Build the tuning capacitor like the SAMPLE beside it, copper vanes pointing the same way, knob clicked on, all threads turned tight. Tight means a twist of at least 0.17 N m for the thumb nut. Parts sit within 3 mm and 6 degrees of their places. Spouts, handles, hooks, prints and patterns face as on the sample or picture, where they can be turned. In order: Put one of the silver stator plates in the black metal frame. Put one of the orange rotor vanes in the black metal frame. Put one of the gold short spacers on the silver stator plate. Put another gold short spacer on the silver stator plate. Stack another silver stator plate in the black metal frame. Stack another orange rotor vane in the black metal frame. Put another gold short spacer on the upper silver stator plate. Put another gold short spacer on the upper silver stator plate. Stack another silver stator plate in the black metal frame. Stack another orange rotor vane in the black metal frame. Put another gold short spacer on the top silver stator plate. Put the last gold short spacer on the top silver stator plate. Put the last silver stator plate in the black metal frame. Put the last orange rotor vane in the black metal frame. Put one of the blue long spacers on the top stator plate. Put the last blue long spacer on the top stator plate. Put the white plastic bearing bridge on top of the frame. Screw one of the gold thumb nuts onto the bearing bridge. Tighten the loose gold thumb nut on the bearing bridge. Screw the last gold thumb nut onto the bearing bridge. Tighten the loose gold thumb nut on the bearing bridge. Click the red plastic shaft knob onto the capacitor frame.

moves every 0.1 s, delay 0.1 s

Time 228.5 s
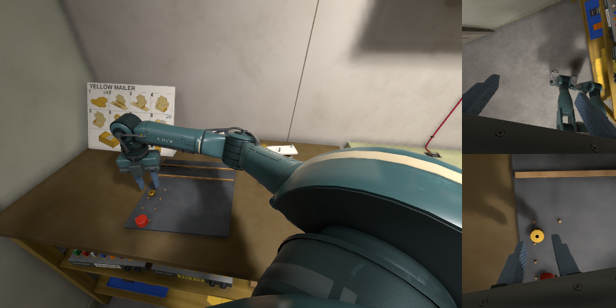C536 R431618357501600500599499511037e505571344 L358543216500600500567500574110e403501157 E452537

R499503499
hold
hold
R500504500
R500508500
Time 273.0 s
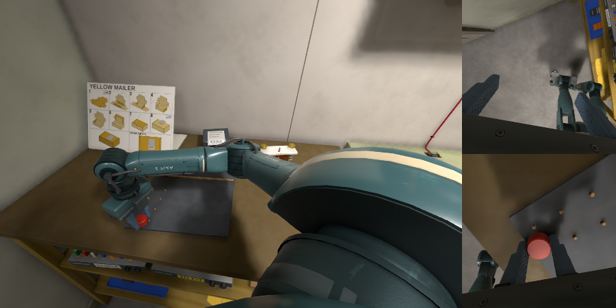C536 R433623330500600500540500592031e507575343 L358543216500600500567500574110e403501157 E452537

R528469516
R539472522
R546479525
R549484526
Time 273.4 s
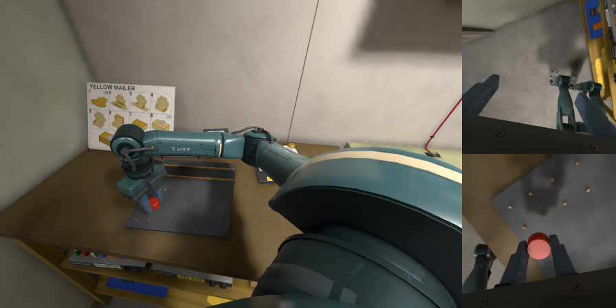C536 R448612338500600500540500592031e522570349 L358543216500600500567500574110e403501157 E452537

R550487527500501499500
R550489527
R549490527499501500500
R550491527
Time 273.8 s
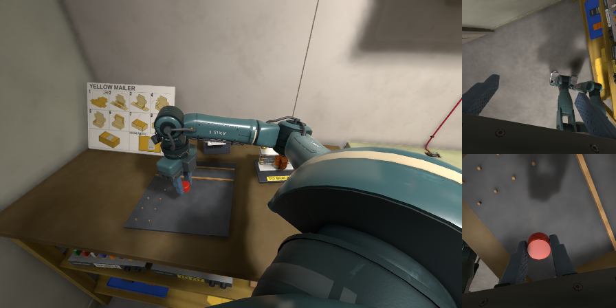C536 R469607350500600499541501591031e544564351 L358543216500600500567500574110e402501157 E452537

R550491527500501500500
R549490527
R550491527500501499500
R550491527500501499500
